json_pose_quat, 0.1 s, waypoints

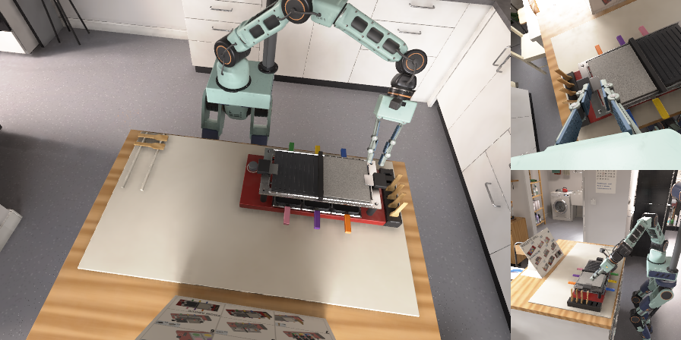R 442 519 183, 59 -10 -80, -15 -99 1, 24. Base. Camera 1040 194 892, -57 -4 -82, -13 99 4
{"arm": {"position": [0.442, 0.519, 0.183], "rotation": [0.030, 0.946, -0.068, 0.317], "gripper": 0.024}, "base": [0.000, 0.000, 0.000]}

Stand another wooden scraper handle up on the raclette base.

{"arm": {"position": [0.428, 0.346, 0.178], "rotation": [0.046, 0.962, -0.213, 0.167]}}
